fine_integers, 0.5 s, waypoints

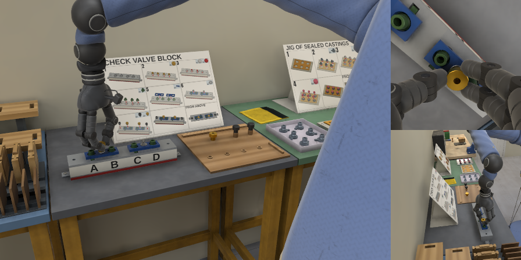R 787 117 89, 1 -1 -100, -30 95 -1, 14, tips 0 -21 177, 15 15 177, -15 17 177. Camera -52 579 520, 65 -65 -39, -71 -70 0
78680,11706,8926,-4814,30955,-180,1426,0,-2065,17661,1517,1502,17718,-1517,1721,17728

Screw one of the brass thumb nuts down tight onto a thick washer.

78425,11839,8886,6289,30723,-94,10,0,-764,17163,1517,958,17435,-1517,1119,17528
